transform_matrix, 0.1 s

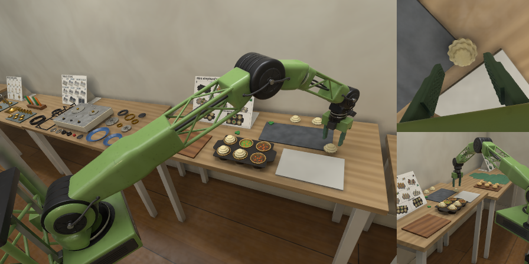R 1120 -135 66, 0 0 -100, 5 -100 0, 64. Base. Camera 264 -588 822, 32 75 -58, 85 -50 -18
matrix: 0.999 0.047 -0.002 1.120 0.047 -0.999 -0.001 -0.135 -0.002 0.001 -1.000 0.066; gripper: 0.064
base: 0.000 0.000 0.000

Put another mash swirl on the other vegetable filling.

matrix: 0.999 0.047 -0.003 1.121 0.047 -0.999 0.000 -0.135 -0.003 0.000 -1.000 0.036; gripper: 0.070
